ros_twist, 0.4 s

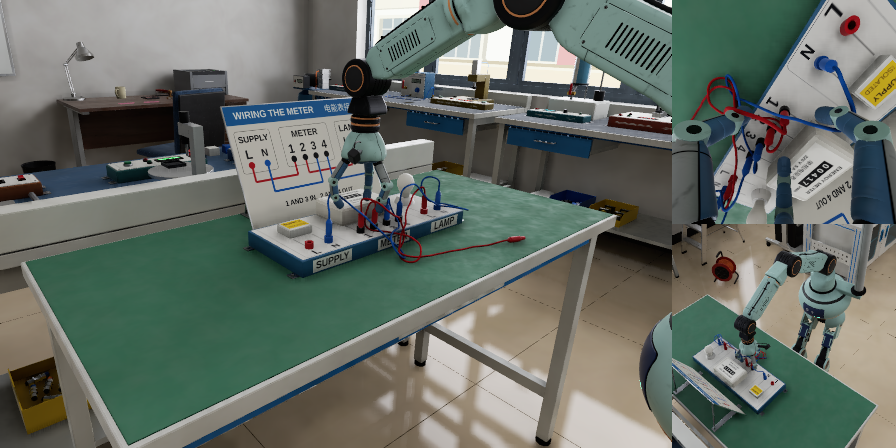R 624 -45 107, 0 0 -100, 100 -8 0, 80, tips 0 -48 146, 41 24 146, -42 24 147. Base. Camera 27 742 423, 61 -71 -35, -76 -65 2

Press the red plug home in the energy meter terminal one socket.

twist: {linear: {x: 0.000, y: 0.000, z: 0.072}, angular: {x: 0.00, y: 0.00, z: 0.00}}
gripper: {position: 0.081}
thumb: {thumb_x: 0.000, thumb_y: 0.000, thumb_z: 0.000}
index: {index_x: 0.002, index_y: -0.003, index_z: 0.002}
middle: {middle_x: 0.000, middle_y: 0.000, middle_z: 0.000}
cmd_vel: {linear: {x: 0.000, y: 0.000}, angular: {z: 0.000}}
